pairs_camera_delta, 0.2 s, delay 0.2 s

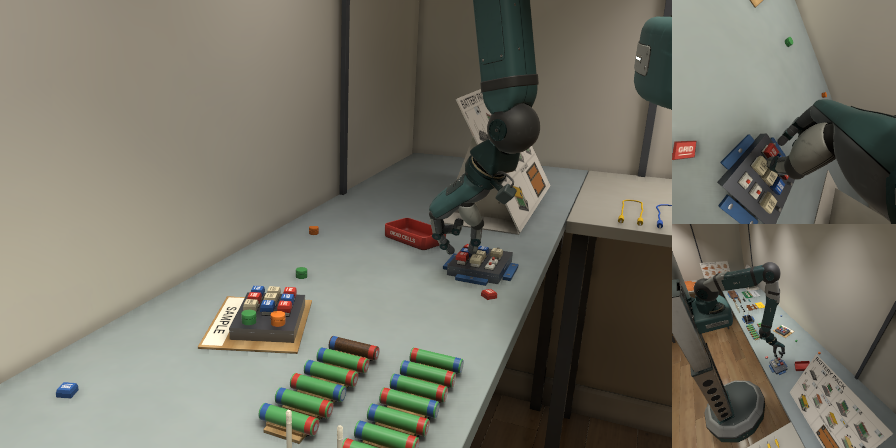R 212 39 1089, 27 82 51, -90 4 43, 12, tips 15 28 124, 16 65 126, 6 44 74. Base. Camera 426, 1 -95 -31

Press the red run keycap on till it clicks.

position x=-4 y=-11 z=+2 rotation rx=+2.2 ry=+7.2 rz=+14.2 grip=+1 thumb thumb_x=+0 thumb_y=+0 thumb_z=+0 index index_x=-1 index_y=+0 index_z=+0 middle middle_x=+0 middle_y=+0 middle_z=+0 | base forward=+0 left=+0 turn_left=+0.0
